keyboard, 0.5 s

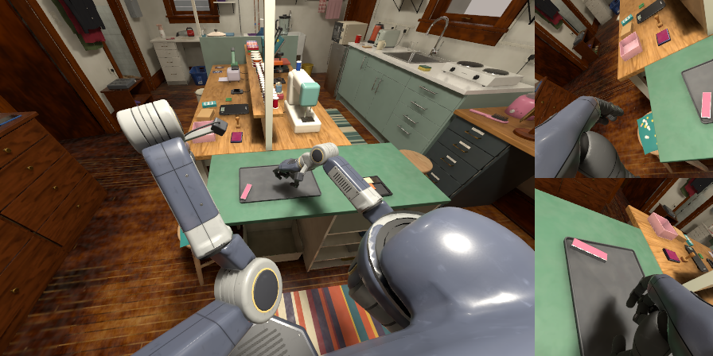R 77 551 515, -1 100 5, -80 -4 59, 25, tips 16 19 107, 17 74 108, 6 43 74, -10 40 66, -21 39 60. L -208 344 348, 0 100 0, 45 0 -89, 96, tips 15 12 123, 21 -106 124, 4 -106 125, -13 -107 122, -28 -104 102. Camera 616, 0 71 70, 100 0 0

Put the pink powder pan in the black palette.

R> a128 f14 s5 k2 q15 l1 x1
